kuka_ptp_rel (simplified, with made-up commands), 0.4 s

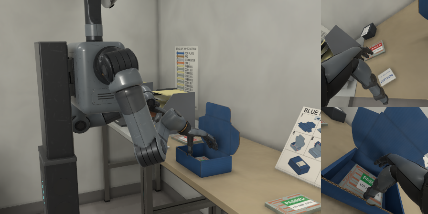R joints 11 17 -56 102 -27 -71 69, 506 1 873, 22 0 -97, 97 -3 22, 96, tips 17 -6 124, 29 106 123, 6 111 122, -18 108 120. L joints -12 15 -5 123 -4 -77 30, 467 329 909, 0 1 -100, -93 -36 0, 96, tips 17 27 115, 31 -119 115, 6 -120 116, -19 -120 113. Torso joints 737. Base. Camera -259 -1274 1344, 40 90 -18, 91 -41 -2

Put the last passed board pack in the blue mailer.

R: PTP_REL {A1 0.19, A2 -0.75, A3 1.49, A4 6.98, A5 3.08, A6 -7.16, A7 -5.32}
R: SET_thumb({thumb_x 0.1, thumb_y -0.5, thumb_z -1.5})
R: SET_index({index_x -0.1, index_y 0.3, index_z -1.6})
L: PTP_REL {A1 -0.03, A2 0.00, A3 -0.01, A4 0.08, A5 -0.02, A6 -0.03, A7 0.00}
